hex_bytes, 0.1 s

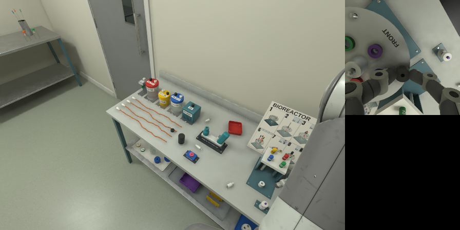R 555 705 269, -1 100 -1, -99 -2 -17, 19, tips 0 -22 175, 30 124 158, 0 20 177, -30 126 156. Base. Camera 878, 0 71 70, 100 0 0

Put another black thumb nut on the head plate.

8027FD7FA8007FF7C5F9A8007A8825800800800800880840800800800800800800
